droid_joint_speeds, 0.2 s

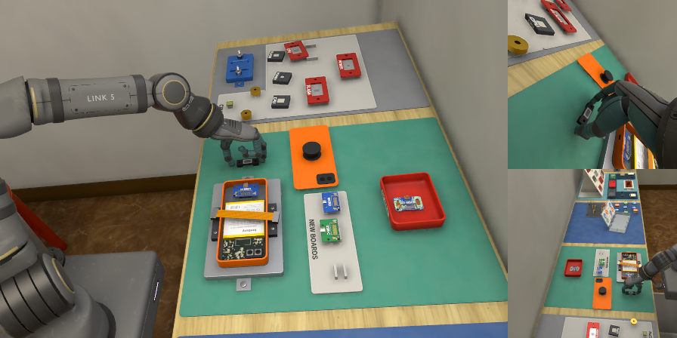R joints 54 -26 94 111 2 39 44, 377 298 12, 0 0 -100, 100 4 0, 31, tips 13 9 105, 13 70 105, 5 36 62. Torso joints 377. Camera 493 -332 611, -12 70 -70, 99 3 -14

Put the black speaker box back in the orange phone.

[0.00, 0.00, 0.00, 0.00, 0.00, 0.00, 0.00, 0.69, 0.000, 0.022, 0.000, -0.001, -0.028, -0.001, 0.000, 0.000, 0.000, 0.000]
